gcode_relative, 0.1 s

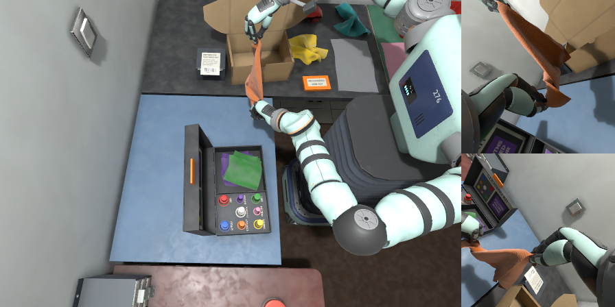R 515 -185 352, 0 0 -100, 97 26 0, 0, tips 12 36 105, 18 41 105, 4 39 106. L 500 -51 168, 24 -24 -94, -67 66 -34, 0, tips 11 -34 104, 19 -40 105, 4 -34 103. Base. Camera 601 379 870, -2 -39 -92, -100 1 2

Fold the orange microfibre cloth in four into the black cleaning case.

T2 G91 G1 X-1.1 Y-2.4 Z-5.5 A-1.0 B-1.0 C-1.0 S0.4
